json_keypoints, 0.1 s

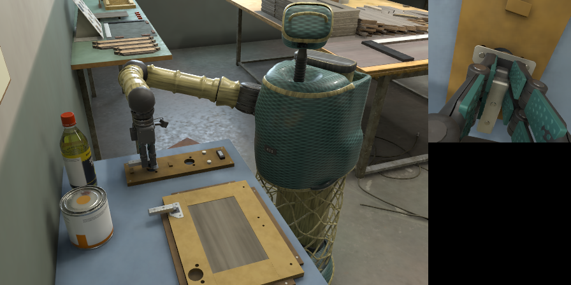R 648 -202 58, 0 -1 -100, 46 89 -1, 18. Base. Camera 1223 708 778, -60 -60 -53, -71 71 0
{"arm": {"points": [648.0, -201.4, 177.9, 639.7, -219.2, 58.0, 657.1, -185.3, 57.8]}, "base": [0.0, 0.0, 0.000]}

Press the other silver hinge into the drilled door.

{"arm": {"points": [662.3, -170.7, 199.6, 658.2, -180.7, 79.6, 667.3, -162.9, 79.5]}}
